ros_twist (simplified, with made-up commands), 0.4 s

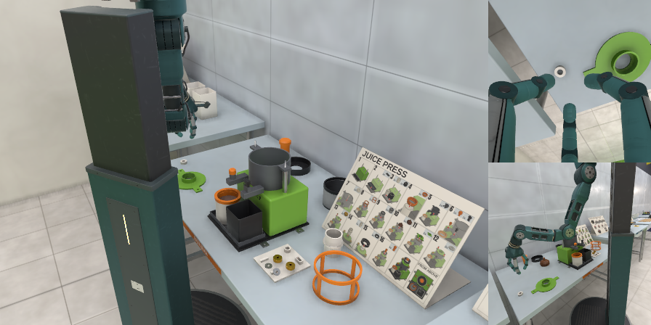R 467 252 155, 0 -2 -100, -100 -8 1, 44, tips 0 -30 152, 26 15 153, -26 15 152. Base. Camera -831 -754 860, 77 44 -46, 48 -88 -2

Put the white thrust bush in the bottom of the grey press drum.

twist: {linear: {x: 0.000, y: 0.077, z: -0.219}, angular: {x: 0.02, y: 0.01, z: 0.51}}
gripper: {position: 0.044}
thumb: {thumb_x: 0.000, thumb_y: 0.000, thumb_z: 0.000}
index: {index_x: 0.000, index_y: 0.000, index_z: 0.000}
middle: {middle_x: 0.000, middle_y: 0.000, middle_z: 0.000}
cmd_vel: {linear: {x: 0.000, y: 0.000}, angular: {z: 0.000}}
